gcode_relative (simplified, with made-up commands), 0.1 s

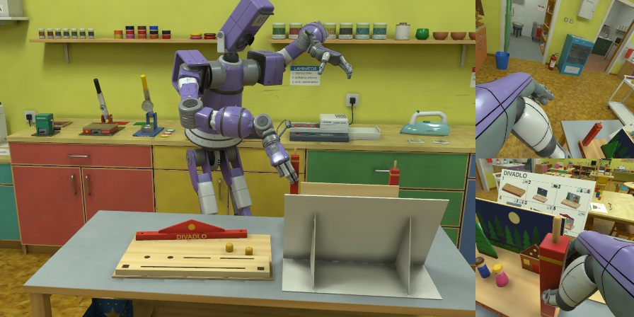R 688 -100 184, 27 40 -88, 84 -55 1, 22, tips 16 28 124, 24 65 125, 7 65 125, -10 43 56. L 477 246 513, 64 -40 -65, -53 -85 0, 96, tips 15 12 123, 21 -106 124, 4 -106 125, -13 -107 122. Base. Camera 2002 -1076 704, -84 48 -27, 50 87 0

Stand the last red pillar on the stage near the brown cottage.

T1 G91 G1 X0.0 Y1.2 Z-3.8 A-0.2 B0.0 C-0.6 S7.2
